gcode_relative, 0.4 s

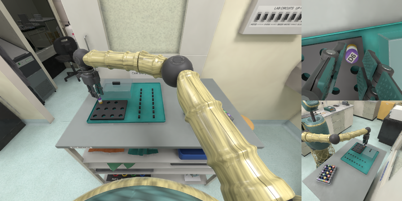R 640 462 98, 0 0 -100, 97 -25 0, 29. Head 11 42. Camera 133 16 554, 73 14 -66, 19 -98 0

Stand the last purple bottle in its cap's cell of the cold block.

G91 G1 X0.5 Y-0.5 Z-4.3
